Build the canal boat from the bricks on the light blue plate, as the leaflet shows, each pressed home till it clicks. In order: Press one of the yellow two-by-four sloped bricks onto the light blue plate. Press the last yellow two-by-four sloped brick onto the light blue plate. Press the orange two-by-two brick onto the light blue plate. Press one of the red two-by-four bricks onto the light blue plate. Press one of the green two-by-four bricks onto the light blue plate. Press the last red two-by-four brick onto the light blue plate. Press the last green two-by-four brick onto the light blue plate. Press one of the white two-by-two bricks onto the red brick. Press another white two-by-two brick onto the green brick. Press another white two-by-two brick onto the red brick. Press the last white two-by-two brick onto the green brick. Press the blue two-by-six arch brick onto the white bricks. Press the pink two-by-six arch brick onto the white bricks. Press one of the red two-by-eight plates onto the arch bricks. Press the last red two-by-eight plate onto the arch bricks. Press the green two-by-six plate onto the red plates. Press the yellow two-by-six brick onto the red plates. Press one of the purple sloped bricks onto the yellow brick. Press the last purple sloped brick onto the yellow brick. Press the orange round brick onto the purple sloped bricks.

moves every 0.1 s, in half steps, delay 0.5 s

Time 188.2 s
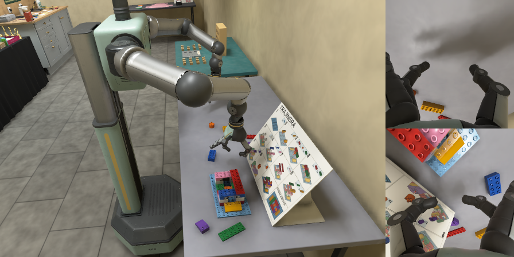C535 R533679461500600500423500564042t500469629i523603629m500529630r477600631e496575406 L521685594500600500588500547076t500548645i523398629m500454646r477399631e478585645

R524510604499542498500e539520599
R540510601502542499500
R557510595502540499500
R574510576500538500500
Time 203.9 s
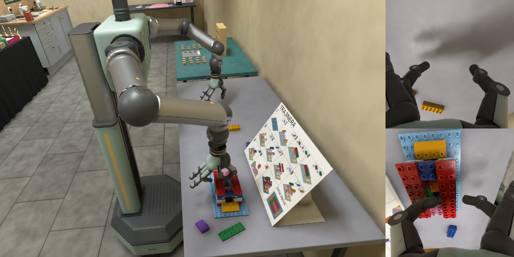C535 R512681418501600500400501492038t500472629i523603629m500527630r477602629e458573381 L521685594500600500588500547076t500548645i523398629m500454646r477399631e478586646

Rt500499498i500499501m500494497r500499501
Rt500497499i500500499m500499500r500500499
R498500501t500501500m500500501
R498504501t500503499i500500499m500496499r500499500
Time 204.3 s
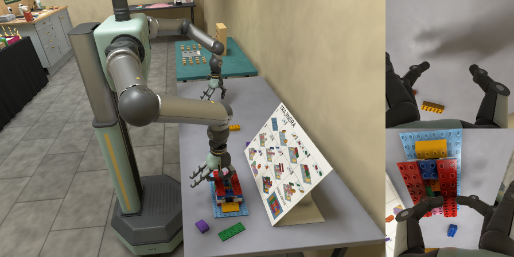C535 R512681419500600500400500492016t500482629i523603629m500515630r477602629e459573381 L521685594500600500588500547076t500548645i523398629m500454646r477399631e478586645

R496508501t500509496i500499501m500487493r500497503
R494514500t500502500i500504497m500501501r500501500
R492520501
R491522499
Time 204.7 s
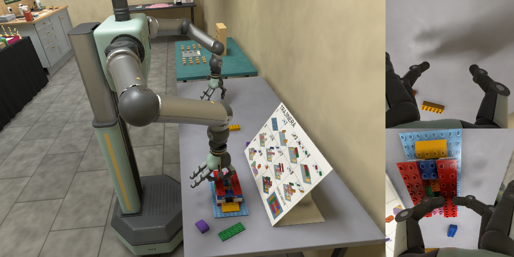C535 R512681418500600500400500492013t500482629i523600631m500513630r477601630e459573381 L521685594500600500588500547076t500548645i523398629m500454646r477399631e478586645

R489526497t500497504i500503497m500506504
R487526498t500496505m500507505
R489520497m500508506
R491510499t500495507i500503497m500509507
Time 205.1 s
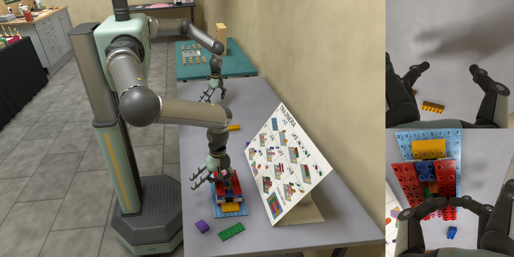C535 R512683418501600500400501492002t500488626i523600632m500508627r477602630e459574381 L521685594500600500588500547076t500548645i523398629m500454646r477399631e478586645

R496498499t500493507m500513507
R500486500t500492507m500513507
R503480501t500492505m500511505
R501484502m500501500
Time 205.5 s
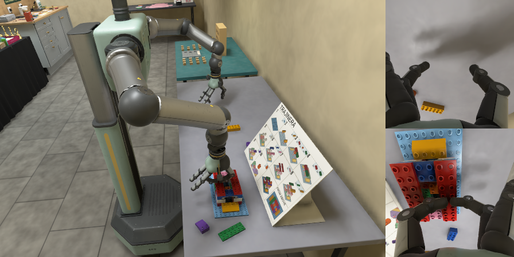C535 R512684418502600500400502492003t500488625i523600632m500508626r477602629e459574381 L521685594500600500588500547076t500548645i523398629m500454646r477399631e478586645

R499490503t500501498m500495497
Rt500503497m500494497
R498498501
R498496501t500499498m500501499
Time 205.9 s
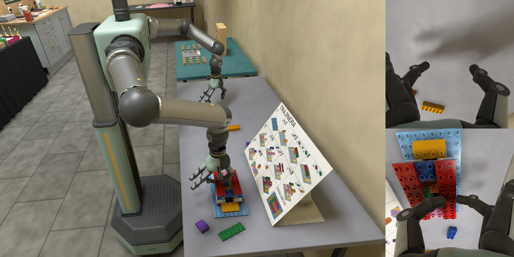C535 R512681418501600500400501492023t500481632i523600632m500521634r477602629e459574381 L521685593500600500588500547076t500548645i523398629m500454646r477399631e478586645

R499482498500508500500t500495499m500506499
R500470494500518500500t500491500m500509500
R501476489500538500500t500489501m500511500
R503488482500558500500t500491500
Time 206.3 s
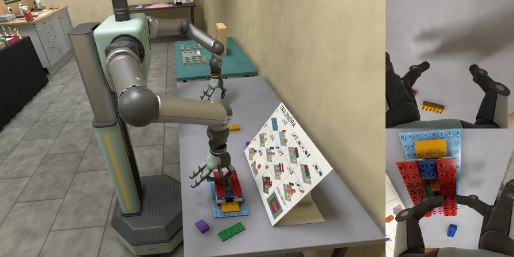C535 R512681419501600500400501492016t500482630i523600632m500516631r477602629e459574381 L521685594500600500588500547076t500548645i523398629m500454646r477399631e478586646

R504494475500570500500
R504498473500574500500
R503500476500574500500
R503498476500576500500
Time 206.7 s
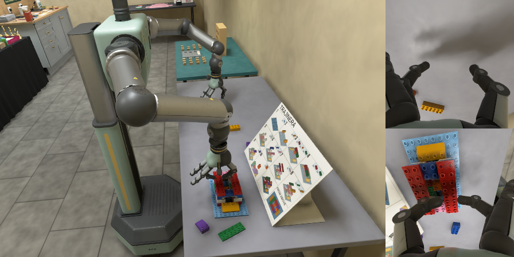C535 R512677417500600500400500507031t500475629i523600632m500524631r477602629e457573380 L521685594500600500588500547076t500548645i523398629m500454646r477399631e478586646

R503498476500576500500
R504498475500576500500
R504498475498576501500
R503498476498574501500e504496499
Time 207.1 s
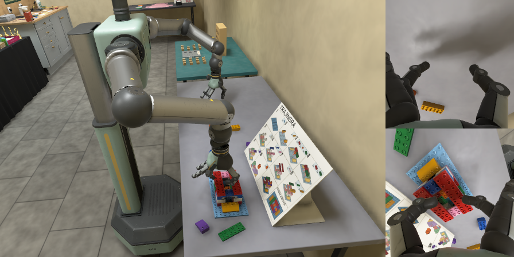C535 R514676411501600500423500563041t500469629i523600632m500529631r477602629e455573380 L521685594500600500588500547076t500548645i523398629m500454646r477399631e478586645

R504498475500574500500e502496499
R504498475499576498500e499498498
R503498476500576500500e502498499
R503498476500574500500
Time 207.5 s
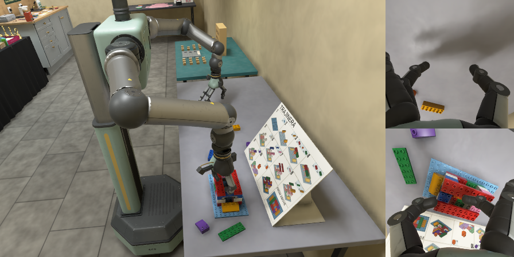C535 R514676406500600500463500593042t500469629i523600632m500529631r477602629e453574379 L521685594500600500588500547076t500548645i523398629m500454646r477399631e478586645

R504500475500574500500
R503504476498576501500
R503506478498574501500
R503506476500576500500
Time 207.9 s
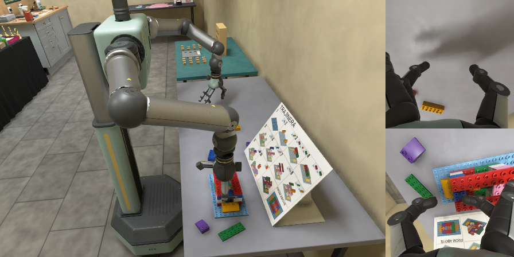C535 R516676400500600500526500597042t500469629i523600632m500529631r477602629e453573379 L521685593500600500588500547076t500548645i523398629m500454646r477399631e478586646

R504508475499574498500
R504510475499574498500
R504512475500576500500
R503512476500576500500
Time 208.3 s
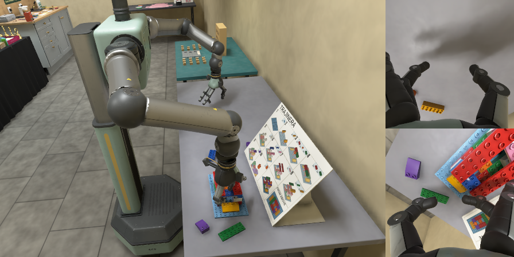C535 R517677395499600499569501572042t500469629i523600632m500529631r477602629e453573379 L521685594500600500588500547076t500548645i523398629m500454646r477399631e478586645

R503512476500576500500
R503512476500576500500
R504512475498574501500
R503512476498574501500e516498503
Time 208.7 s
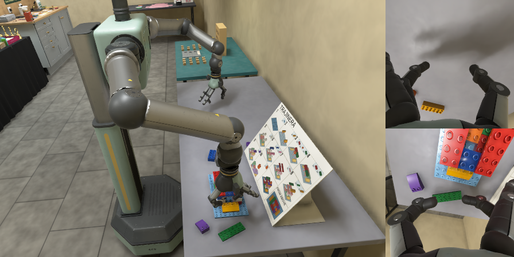C535 R518680389500600500597500524042t500469629i523600632m500529631r477602629e454574380 L521685593500600500588500547076t500548645i523398629m500454646r477399631e478586645

R503512478499574498500
R505510477499574498500
R501514478500568500500
R502516480500558500500
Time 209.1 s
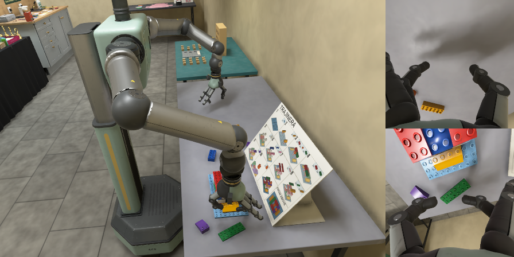C535 R519683383499600500595501468042t500469629i523600632m500529631r477602629e455575380 L521685593500600500588500547076t500548645i523398629m500454646r477399631e478586645

R502522487500540500500
R501524496497522499500
R497516499
hold
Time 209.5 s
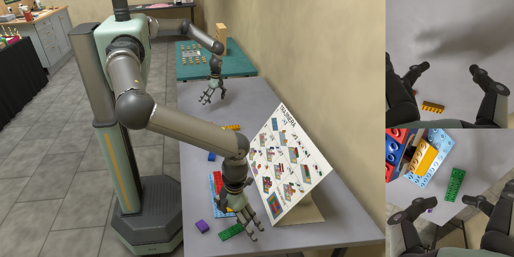C535 R520686378499600501564501423042t500469629i523600632m500529631r477602629e457576381 L521685593500600500588500547076t500548645i523398629m500454646r477399631e478586646

hold
hold
hold
hold
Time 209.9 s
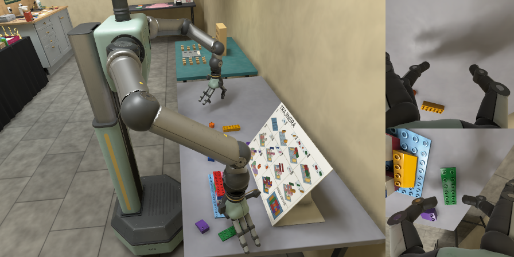C535 R521691376499600500547500412042t500469629i523600632m500529631r477602629e459577382 L521685593500600500588500547076t500548645i523398629m500454646r477399631e478586646

R501498502
R501496504
hold
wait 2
R494516500500502500500
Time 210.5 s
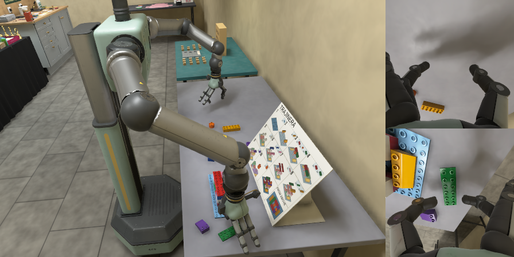C535 R521691376500600500547500412042t500469629i523600632m500529631r477602629e459577382 L521685593500600500588500547076t500548645i523398629m500454646r477399631e478586646

R492534501
R494538500
R498530501
R499524503
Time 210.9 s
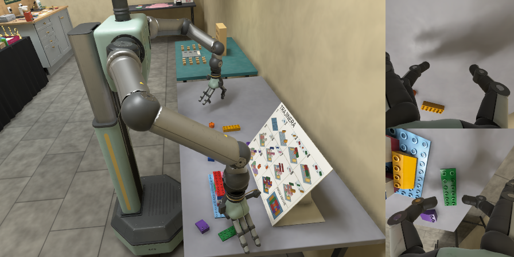C535 R521691376500600500547500412042t500469629i523600632m500529631r477602629e459577382 L521685593500600500588500547076t500548645i523398629m500454646r477399631e478586646

R498516501
R496508501
hold
hold
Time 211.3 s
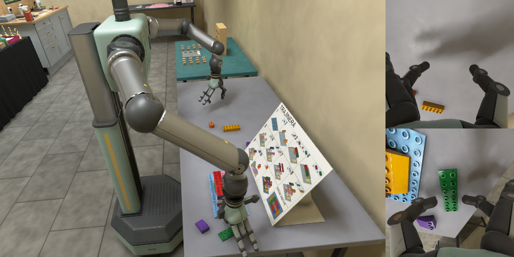C535 R520699376499600500546500411042t500469629i523600632m500529631r477602629e462580383 L521685593500600500588500547076t500548645i523398629m500454646r477399631e478586646

Rt500504500i500503498m500498500
Rt500507500m500495500
Rm500492500
Rm500495500
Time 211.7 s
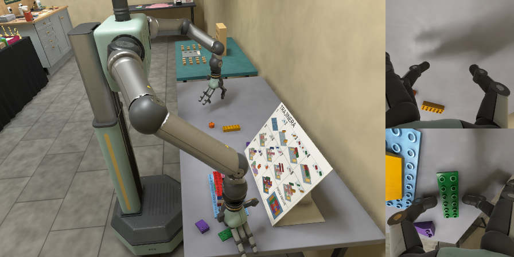C535 R520701376499600500546500411042t500469629i523600632m500529631r477602629e463581383 L521685593500600500588500547076t500548645i523398629m500454646r477399631e478586646

Rm500495500
Rt500502500m500495500
Rt500502500m500499500
Rt500501498i500498502m500495497r500499501
Ri500496503r500498502
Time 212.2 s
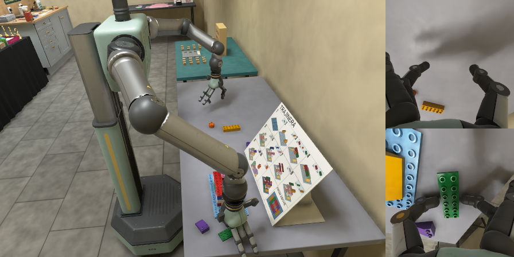C535 R520701376500600500546500411031t500475629i523602629m500523631r477602629e463581383 L521685593500600500588500547076t500548645i523398629m500454646r477399631e478586646

Rt500502499i500495504m500494498
Ri500496503r500498502
Ri500498502
Rt500503499i500498502
R498496501r500499501
R499474503502496499500
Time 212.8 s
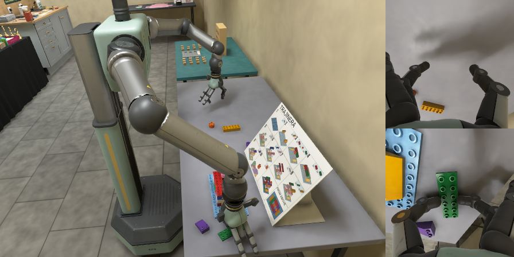C535 R520701376500600500546500411026t500476628i523599632m500519629r477601631e463581383 L521685593500600500588500547076t500548645i523398629m500454646r477399631e478586646

R499452504502488499500
R498448507500468500500t500505499m500494498r500499501
R497454511500446500500t500505498i500499501m500493497
R498460513500434500500t500506498i500498501m500492497r500498501
R499464515500426500500t500506497i500499501m500490496r500498501e497484497
R499468515500424500500t500507497i500499501r500498501
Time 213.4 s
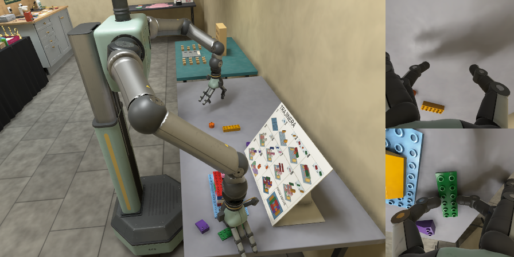C535 R520696376500600501550501413025t500476629i523597634m500519630r477599632e461579382 L521685593500600500588500547076t500548645i523398629m500454646r477399631e478586646

R499468515500424500500t500508497i500498502m500488495r500495504
R498468513500424500500i500499500m500488494r500494504
R499468515500422500500t500509496m500487494r500494504
R499468515500424500500i500499501m500486493r500496503
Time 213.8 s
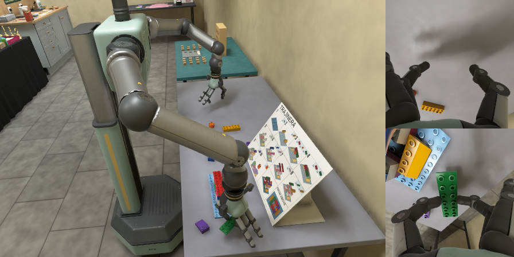C535 R520688379500600501579500439025t500476629i523595636m500519631r477597634e458576381 L521685594500600500588500547076t500548645i523398629m500454646r477399631e478586646

R499468515500424500500t500510495i500494504m500485492r500495503
R499468515500422500500m500484492r500495503
R497470516500422500500t500511495i500496503
R499478515500424500500i500495503m500483491r500495503
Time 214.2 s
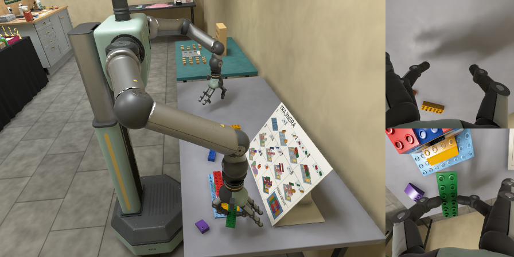C535 R520682381500600500600500493025t500477629i523593637m500519631r477592638e455574380 L521685593500600500588500547076t500548645i523398629m500454646r477399631e478586645

R499488515500424500500i500496502m500484492r500495503
R499494517500422500500t500510495i500499501
R499498517500422500500i500498501m500485493
R499498515500422500500t500509495e509494501
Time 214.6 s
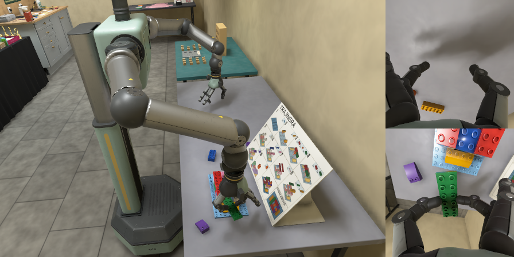C535 R521676384500600500587500549025t500477629i523589640m500519631r477586641e454573379 L521685593500600500588500547076t500548645i523398629m500454646r477399631e478586645

R497498516500422500500i500502499m500486493r500499500e509494501
R499498515500422500500e509494501
R499498515500422500500m500487493r500499500
R499496515499420498500t500508496r500498501
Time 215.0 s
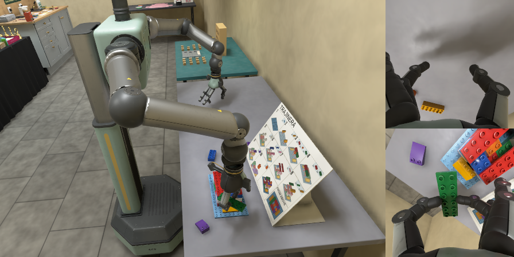C535 R521673388500600500546500589025t500477630i523587641m500519631r477581644e454573380 L521685593500600500588500547076t500548645i523398629m500454646r477399631e478586645

R497498516499420498500m500487494
R497498516500422500500
R499498515500424500500t500506497m500491496
R499498517500422500500t500504498i500503498m500495498r500503498
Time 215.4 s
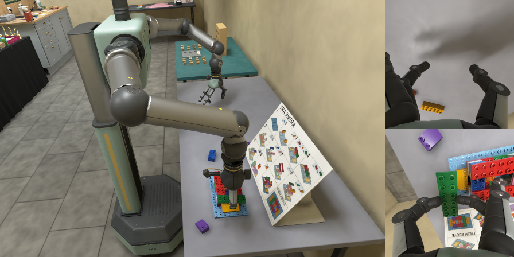C535 R521674391500600500489500599024t500477630i523586642m500519631r477580644e455572380 L521685593500600500588500547076t500548645i523398629m500454646r477399631e478586645

R499498517500420500500i500505496r500507496
R499498515500422500500i500506496r500509495
R499500515500422500500i500506496r500508496
R499500515500422500500e511494503
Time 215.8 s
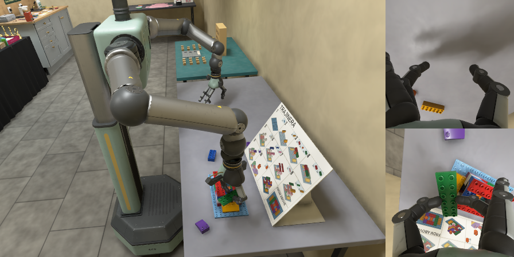C535 R521674394500600500435500576023t500477629i523587641m500518631r477578645e455572380 L521685593500600500588500547076t500548645i523398629m500454646r477399631e478585645

R499500515500422500500r500503498e509492501
R499500515501424497500e509498501
R497500516500422500500e507498502
R497500516500422500500e512496504
